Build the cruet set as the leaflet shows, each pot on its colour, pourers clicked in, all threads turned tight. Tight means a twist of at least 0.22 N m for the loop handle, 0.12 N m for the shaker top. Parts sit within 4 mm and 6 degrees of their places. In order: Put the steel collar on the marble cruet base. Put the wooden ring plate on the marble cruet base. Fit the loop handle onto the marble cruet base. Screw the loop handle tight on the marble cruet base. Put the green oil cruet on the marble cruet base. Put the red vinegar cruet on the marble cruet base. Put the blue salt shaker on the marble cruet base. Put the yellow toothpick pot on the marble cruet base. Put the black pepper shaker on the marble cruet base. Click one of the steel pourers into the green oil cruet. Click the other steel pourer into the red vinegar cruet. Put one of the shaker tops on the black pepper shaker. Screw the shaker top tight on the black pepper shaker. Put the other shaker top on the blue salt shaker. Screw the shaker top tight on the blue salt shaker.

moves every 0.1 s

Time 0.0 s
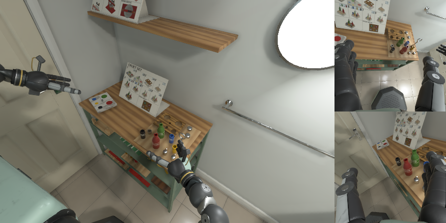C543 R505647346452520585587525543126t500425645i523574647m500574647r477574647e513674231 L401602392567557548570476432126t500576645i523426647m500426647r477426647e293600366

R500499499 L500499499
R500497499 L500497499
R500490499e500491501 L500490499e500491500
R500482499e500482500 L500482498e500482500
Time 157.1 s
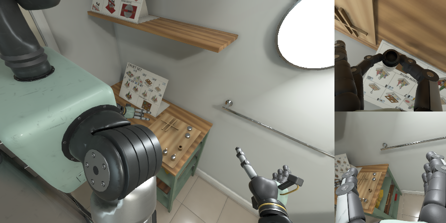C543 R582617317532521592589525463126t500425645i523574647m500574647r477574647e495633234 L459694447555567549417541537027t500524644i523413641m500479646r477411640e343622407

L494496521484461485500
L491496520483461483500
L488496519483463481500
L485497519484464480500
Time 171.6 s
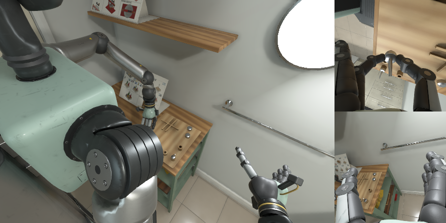C543 R582617317532521592589525463126t500425645i523574647m500574647r477574647e494633234 L480683409507594466546528584017t500519644i523415643m500484646r477417644e420573447

L456476545493493490500
L456478545496494489500e420486511
L455480545500495488500
L455480545503497488500
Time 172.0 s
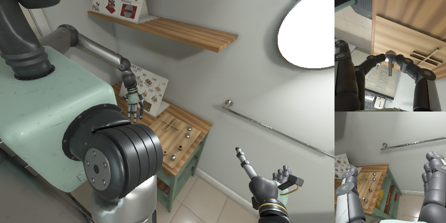C543 R582617317532521592590525463126t500425645i523574647m500574647r477574647e494633234 L461673427526590465543522587017t500519644i523415643m500484646r477417644e383568451

L454482544506499490500
L454482544508500491500
L456483544510502492500
L458483543512504495500
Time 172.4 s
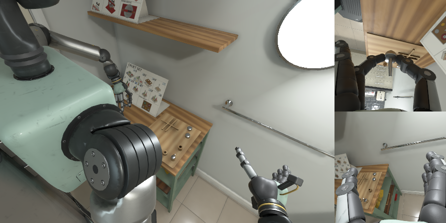C543 R582617317532521592590525463126t500425645i523574647m500574647r477574647e494633234 L441666446537590477547504588017t500519644i523415643m500484646r477417644e355565442

L457483544513506498500
L457483546514508500500
L458483546514510503500
L460483545513511505500
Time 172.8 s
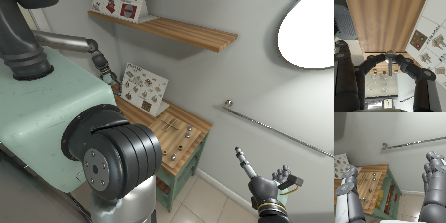C543 R582617317532521592589525463126t500425645i523574647m500574647r477574647e494633234 L422659466534594491558487581017t500519644i523415643m500484646r477417644e341565434

L461482546512511507500
L461482547511512509500
L463481547510513511500
L464481548508512512500
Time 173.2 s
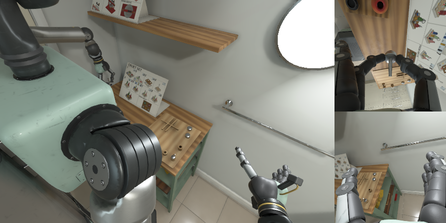C543 R582617317532521592589525463126t500425645i523574647m500574647r477574647e494633235 L404651486520598500573485566017t500519644i523415643m500484646r477417644e341563433

L468482549506511512500
L470485548505510512500e529486516
L475489545505508511500e530485515
L479493539504506509500
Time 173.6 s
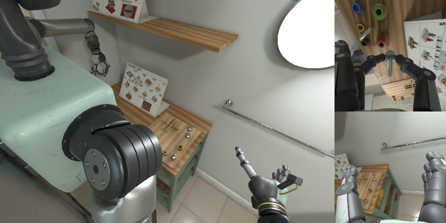C543 R582617317532521592589525463126t500425645i523574647m500574647r477574647e495633234 L390647505505600504583494555017t500519644i523415643m500484646r477417644e351558440

L479502532503504508500
L478512526502501506500
L478522518500500505500
L478530513499499504500
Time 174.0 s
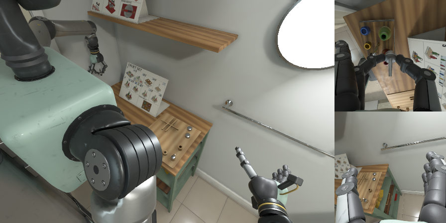C543 R582617317532521592589525463126t500425645i523574647m500574647r477574647e495633234 L379654515496600504585501553017t500519644i523415643m500484646r477417644e361559445

L482536505498499501500
L487537499497499500500
L490532496497500499500
L494523496498500499500
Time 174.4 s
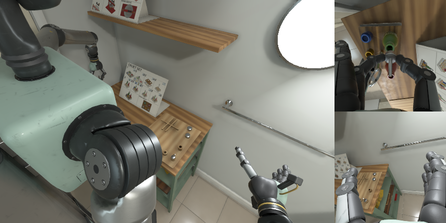C543 R582617317532521592589525463126t500425645i523574647m500574647r477574647e495633234 L374669515497600499584503554017t500519644i523415643m500484646r477417644e367567447

L496512496
hold
hold
hold
hold
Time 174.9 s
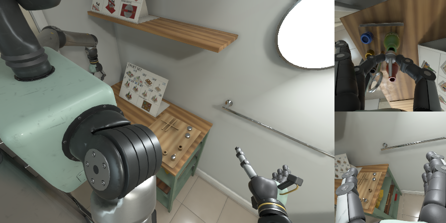C543 R582617317532521592589525463126t500425645i523574647m500574647r477574647e494633234 L373671515497600499584503554017t500519644i523415643m500484646r477417644e368569447

hold
hold
L501498498
hold
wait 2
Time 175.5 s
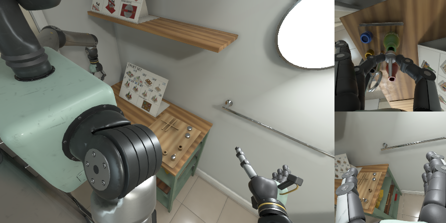C543 R582617317532521592589525463126t500425645i523574647m500574647r477574647e495633234 L373671514497600499584503554017t500519644i523415643m500484646r477417644e367569447

L499500499499500500500
L499503499498500499500
L501504499497500499500
L501504499497500499500
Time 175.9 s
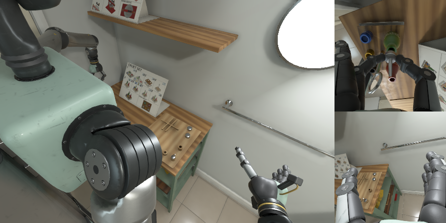C543 R582617317532521592589525463126t500425645i523574647m500574647r477574647e495633234 L373672515498600496584504554017t500519644i523415643m500484646r477417644e371571448

L501504498
L500504498
L499505498
L499505499
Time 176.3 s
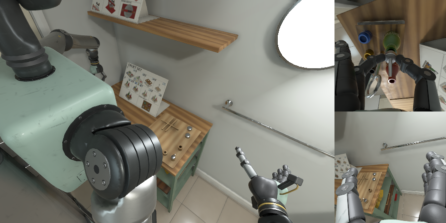C543 R582617317532521592589525463126t500425645i523574647m500574647r477574647e494633234 L373675514499600494584504554017t500519644i523415643m500484646r477417644e374573449

L500504499
L500504499
L500505498
L500505498
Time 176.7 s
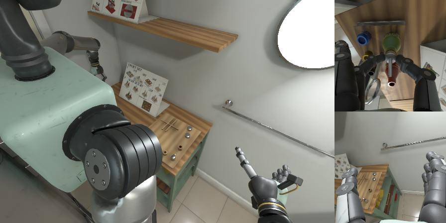C543 R582617317532521592589525463126t500425645i523574647m500574647r477574647e494633234 L373677514499600494584504554017t500519644i523415643m500484646r477417644e375575449

L500504498
L500506498
L500508499
L499510499
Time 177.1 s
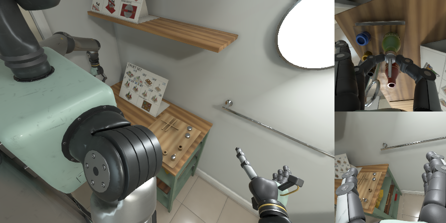C543 R582617316532521592589525463126t500425645i523574647m500574647r477574647e495633234 L374678514499600495584504554017t500518644i523415643m500484646r477417644e376576449

L499511499
L499500500500500500500
L499500499
hold
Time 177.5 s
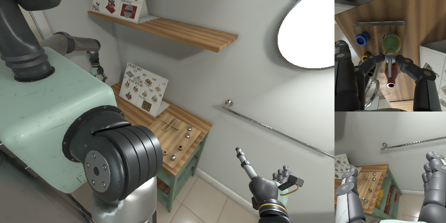C543 R583617317532521592589525463126t500425645i523574647m500574647r477574647e495633234 L374678515499600495584504554017t500518644i523415643m500484646r477417644e375575449

hold
hold
hold
L499499499
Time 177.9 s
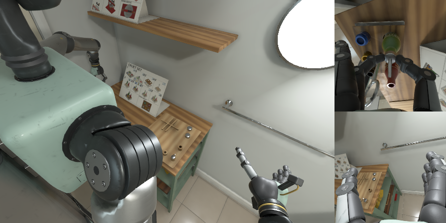C543 R582617317532521592589525463126t500425645i523574647m500574647r477574647e495633234 L374678515499600495584504554017t500518644i523415643m500484646r477417644e375575449

hold
L499500499
hold
L500499499
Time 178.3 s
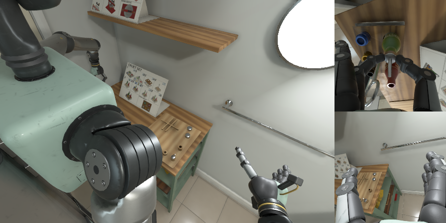C543 R582617317532521592589525463126t500425645i523574647m500574647r477574647e495633234 L374677515499600495584504554017t500518644i523415643m500484646r477417644e375575449

hold
hold
hold
L499499498t500476488m500536479r500495497
Lt500489496i500498499m500518493r500498499
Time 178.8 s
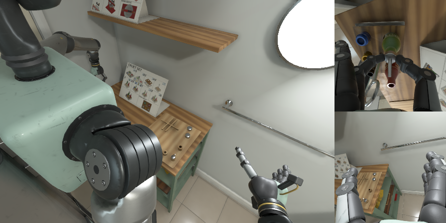C543 R582617317532521592589525463126t500425645i523574647m500574647r477574647e495633234 L374677515499600495584504554017t500518644i523415643m500484646r477416643e375575449

Lt500501500i500499500m500501500r500500501
Lm500499500r500501501
hold
Lt500500499i500501500r500502501
Lt500502500i500497498m500498500r500497498
Lt500504500m500495500r500495497
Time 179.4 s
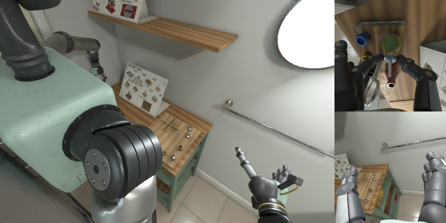C543 R582617317532521592589525463126t500425645i523574647m500574647r477574647e495633234 L374677515499600495584504554022t500521644i523415643m500481646r477418644e375575449

Lt500504500i500498499m500495500
Lt500504500m500497500
Lt500502500i500495496r500495497
L500494498t500500501i500490493r500491494
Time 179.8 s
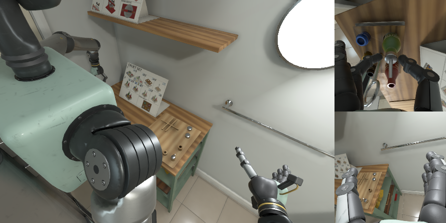C543 R582617317532521592589525463126t500425645i523574647m500574647r477574647e495633234 L373678515499600495584504554031t500525644i523413641m500477646r477411640e375575449

L500487498t500500501i500489492r500493495
L499478498i500489492m500499500r500495496
L499472498r500494495
L507470495r500493494
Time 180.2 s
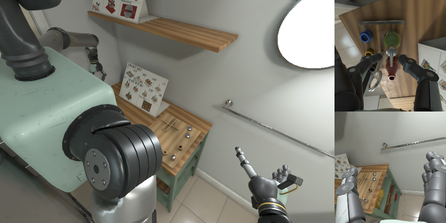C543 R582617317532521592589525463126t500425645i523574647m500574647r477574647e494633234 L374669515499600495584504554031t500525645i523401632m500476646r477405636e371569448

L517473490t500501500i500497497m500499500r500492493
L528479482t500505500m500496500
L537486472499499501500
L541495463499497501500m500496500r500497497
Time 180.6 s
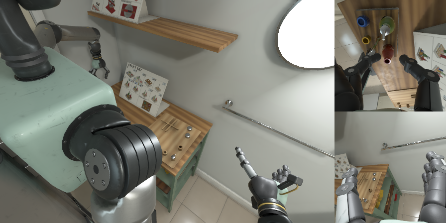C543 R582617317532521592589525463126t500425645i523574647m500574647r477574647e495633234 L385661508498600495584504555037t500528645i523398629m500474646r477400631e364563446

L543502456500495500500
L542507452500494500500
L541509451500494500500r500496497e495500499
L542510450500494500500
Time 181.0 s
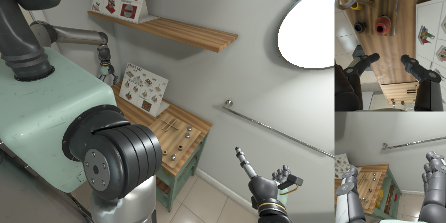C543 R582617317532521592589525463126t500425645i523574647m500574647r477574647e495633234 L405663489498600495579504561041t500530645i523398629m500471646r477399631e359563444

L541509451500493500500r500498498
L542510451500493500500
L541510452500493499500
L541510451500492499500e523503507
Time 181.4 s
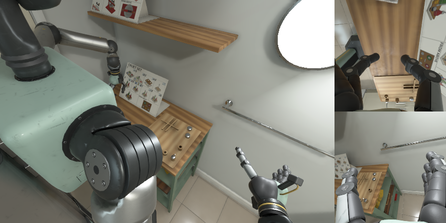C543 R582617317532521592589525463126t500425645i523574647m500574647r477574647e495633234 L424668469498600496572504569041t500530645i523398629m500471646r477397629e364565446

L542510450500491500500
L542509450500491500500
L542510451500491500500
L541510451500491500500
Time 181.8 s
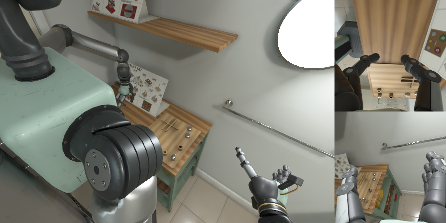C543 R582617317532521592589525463126t500425645i523574647m500574647r477574647e495633234 L444672449498600496562504578041t500530645i523398629m500471646r477397629e379568450

L542509450500492500500e548508502
L542509451500492500500e551508499
L541509452500491500500
L541510451500491500500
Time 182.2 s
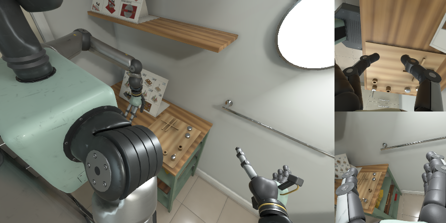C543 R583617317532521592589525463126t500425645i523574647m500574647r477574647e495634234 L463676428498600496551505586041t500530645i523398629m500471646r477397629e402573451

L542509451500492499500
L540509451500492499500
L540510451500492500500
L541510450500493500500e555514471
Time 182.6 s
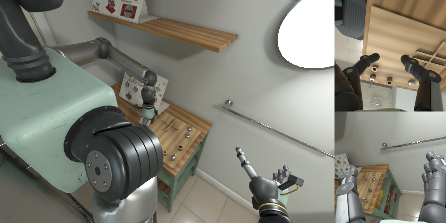C543 R583617317532521592589525463126t500425645i523574647m500574647r477574647e495634234 L483681408498600496540505591041t500530645i523398629m500471646r477397629e426580444

L541509451501494500500e553511467
L540510451501494500500e549513463
L540511451500494499500e546514459
L539512453500495499500
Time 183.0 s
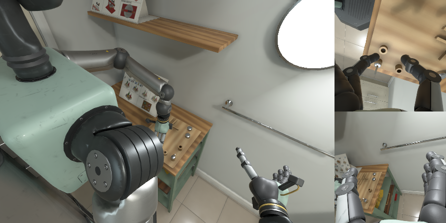C543 R583617316532521592589525463126t500425645i523574647m500574647r477574647e494633234 L502686387498600496531504595041t500530645i523398629m500471646r477397629e449586429

L535512457500497499500
L528511464500498500500
L519509476
L509505488500500499500
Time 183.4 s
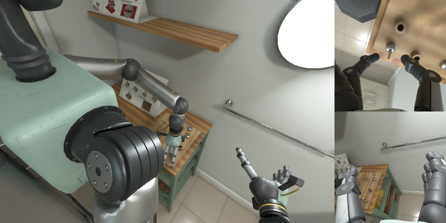C543 R583617316532521592589526463126t500425645i523574647m500574647r477574647e494633234 L516691373497600496528504596041t500530645i523398629m500471646r477397629e462590413

hold
hold
hold
hold
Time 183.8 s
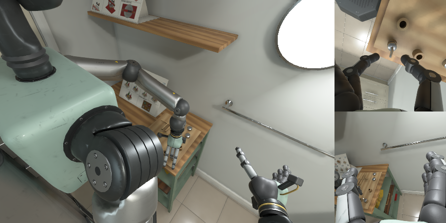C543 R582617317532521592589525463126t500425645i523574647m500574647r477574647e494633234 L517691372498600496528504596041t500530645i523398629m500471646r477397629e462590412

hold
hold
L498500500
hold
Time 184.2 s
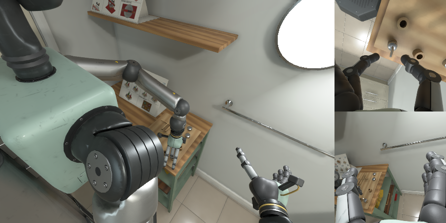C543 R583617316532521592589525463126t500425645i523574647m500574647r477574647e494633234 L517691372499600496528504596041t500530645i523398629m500471646r477397629e462590412

hold
hold
L499511501
L500523503
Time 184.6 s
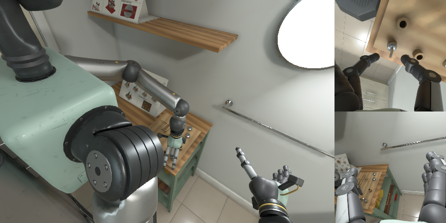C543 R583617316532521592589525463126t500425645i523574647m500574647r477574647e494633234 L517693372499600496528504596041t500530645i523398629m500471646r477397629e462591412

L499525502
L499521501t500498500m500501500
R498499500 L498517499500500499500t500499500
L498514499t500493499i500502502m500510498r500502502
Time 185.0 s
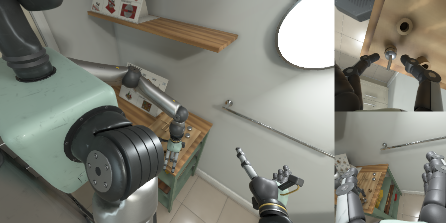C543 R583617317532521592589525463126t500425645i523574647m500574647r477574647e494633234 L517703373499600496528504596040t500529645i523398629m500472646r477397629e462597409

L498508500t500499500i500499500m500501500r500500501
L499502500m500501500
Lt500491498i500502502m500512497r500501501
L499499500t500499500i500501500m500500501r500500499
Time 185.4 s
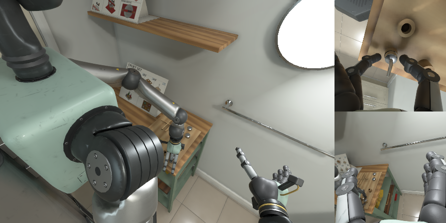C543 R583617316532521592589525463126t500425645i523574647m500574647r477574647e494633234 L517706373499600496528504596032t500526645i523398630m500477646r477398630e462598408

Lt500496500i500499499m500502501
Lt500496501m500501502
Lt500492501
Lt500496500m500505500
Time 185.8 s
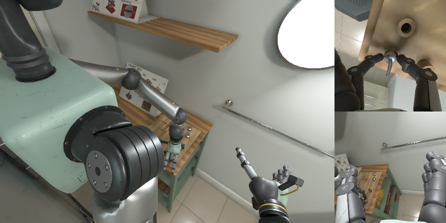C543 R583617316532521592589525463126t500425645i523574647m500574647r477574647e494633234 L517706373499600496528504596023t500521645i523399631m500481647r477402633e462598408

Lt500501500m500505500
Lt500494498i500499499m500510497
Lt500483493i500501501m500525489r500499499
Lt500472487i500505504m500536479r500502501
Lt500472486i500507506m500537477r500504503
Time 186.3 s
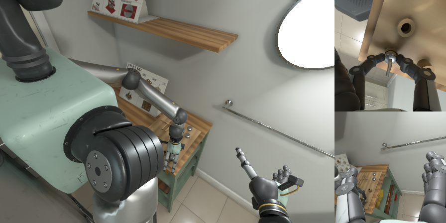C543 R583617316532521592589525463126t500425645i523574647m500574647r477574647e494633234 L517706373499600496528504596017t500519644i523402633m500483646r477405636e462598408

Lt500473487i500508506m500537478r500505504
Lt500475488i500506505r500503502
Li500506504m500536479r500502501
Li500506504
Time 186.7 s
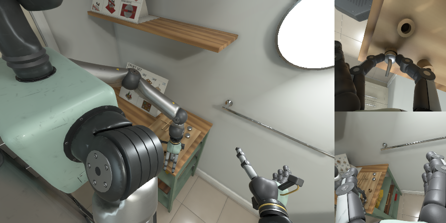C543 R583617316532521592589525463126t500425645i523574647m500574647r477574647e494633234 L517706373499600496528504596017t500518644i523410639m500483646r477411640e462598408

Lr500503502
L499498500i500504502r500505503
L499491500
L497483501i500502501r500503501
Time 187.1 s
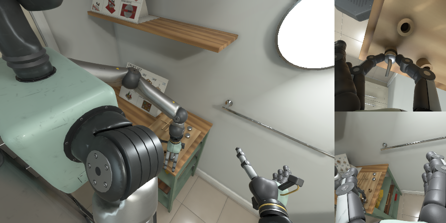C543 R583617316532521592589525463126t500425645i523574647m500574647r477574647e494633234 L517703373499600496528504596017t500518644i523415642m500483646r477415642e462597409

L492478507i500504502r500502501
L484477515i500504502r500502501
L473478528r500504502
L462481539500501500500i500503501r500503501e470484544
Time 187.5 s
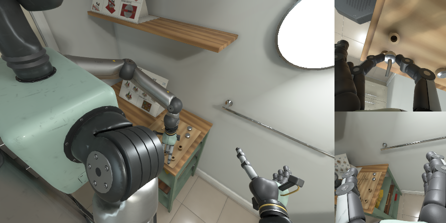C543 R583617316532521592589526463126t500425645i523574647m500574647r477574647e494633234 L508694381499600496528504596017t500518644i523418644m500483646r477418644e456592419

L457485546500502500500e464483545
L455488546500502500500i500503501r500502501
L455489545500503501500r500503501
L455489546500503501500
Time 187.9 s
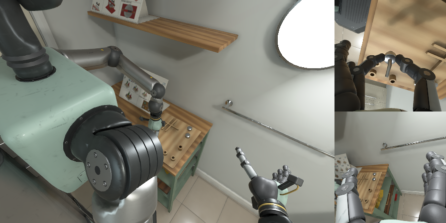C543 R583617317532521592589525463126t500425645i523574647m500574647r477574647e494633234 L488689400499600497532503595017t500518644i523421645m500483646r477421645e436586438

L455490546500503501500
L455490547500503501500
L455490546499503500500e446483522
L454489547500503500500
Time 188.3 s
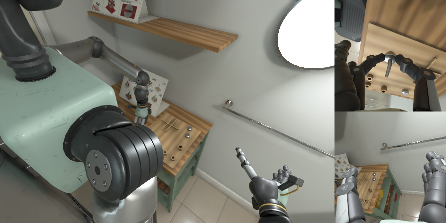C543 R583617317532521592589525463126t500425645i523574647m500574647r477574647e494633234 L468684420499600496536504593017t500518644i523421645m500483646r477423645e412579448

L454490546500504500500
L454490547500504501500
L455490546500503501500
L455490546500503501500e451486500
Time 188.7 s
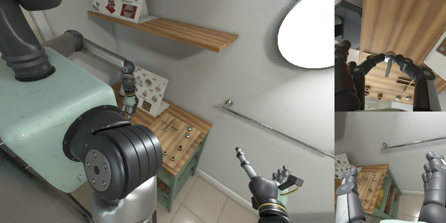C543 R582617317532521592589525463126t500425645i523574647m500574647r477574647e494633234 L447680439498600496541504591017t500518644i523421645m500483646r477423645e388573451

L454489546500504500500e454486497
L456489545500504500500
L455490546500503500500
L455490546500503500500
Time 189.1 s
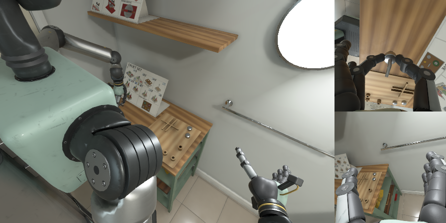C543 R582617317532521592589525463126t500425645i523574647m500574647r477574647e494633234 L427676458499600496546504589017t500518644i523421645m500483646r477423645e368568447

L455490545500503501500
L455490546500503501500
L456490546500503500500e481493493
L456491545
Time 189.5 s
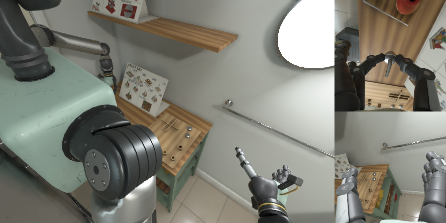C543 R582617317532521592589525463126t500425645i523574647m500574647r477574647e495633234 L407672478498600496550505586017t500518644i523421645m500483646r477423645e356566443

L458493543501502500500
L460496540
L469499531
L481502519
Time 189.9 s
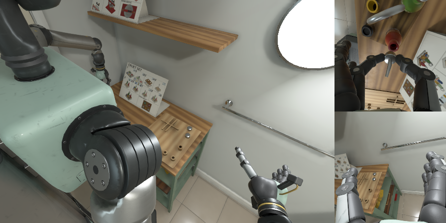C543 R582617317532521592589525463126t500425645i523574647m500574647r477574647e495633234 L391671493498600496551504586017t500518644i523421645m500483646r477423645e354566442

L491501508
hold
hold
L500499499
